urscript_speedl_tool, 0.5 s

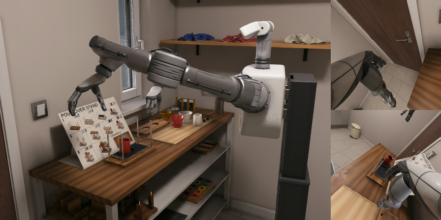R -65 517 1783, 0 100 0, -52 0 -85, 69, tips 12 9 134, 26 94 135, 7 94 135, -11 44 71. L -303 334 1193, 0 100 0, 90 -1 43, 104, tips 9 10 133, 25 -112 135, 7 -113 135, -11 -113 131. Base. Camera 1564, 0 27 96, 100 1 0

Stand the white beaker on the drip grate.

speedl(in_tool([0.034, -0.237, 0.024, 0.00, 0.00, 0.00]), a=5) # right
rq_move(85) # right
set_thumb([0.000, 0.000, 0.000]) # right
set_index([0.000, 0.000, 0.000]) # right
set_middle([0.000, 0.000, 0.000]) # right
set_ring([0.000, 0.000, 0.000]) # right
speedl(in_tool([0.001, 0.001, -0.001, 0.00, 0.00, 0.00]), a=5) # left
rq_move(0) # left
set_thumb([0.000, 0.000, 0.000]) # left
set_index([0.000, 0.000, 0.000]) # left
set_middle([0.000, 0.000, 0.000]) # left
set_ring([0.000, 0.000, 0.000]) # left
set_base([0.000, 0.000, 0.000])
